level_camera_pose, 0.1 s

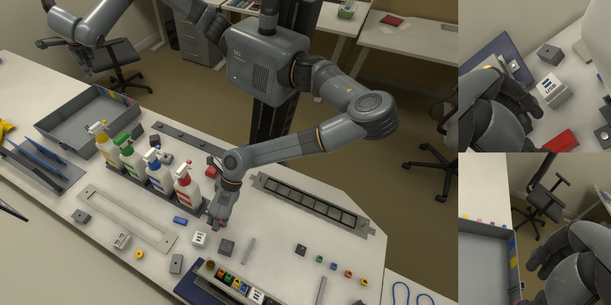R -532 477 763, -1 100 0, -49 -1 87, 36, tips 17 21 124, 26 73 125, 6 73 125, -13 40 66. L -36 725 287, -1 100 1, 38 0 92, 36, tips 16 -20 124, 26 -73 125, 6 -73 124, -13 -41 66. Base. Camera 794, 0 79 61, 100 0 0
R367619441499600500451499587036t500500500i500500500m500500500r500500500 L491681322499600501538500592036t500500500i500500500m500500500r500500500 B500500500

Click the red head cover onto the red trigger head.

L491683322499600501538500592037t500501499r500500499
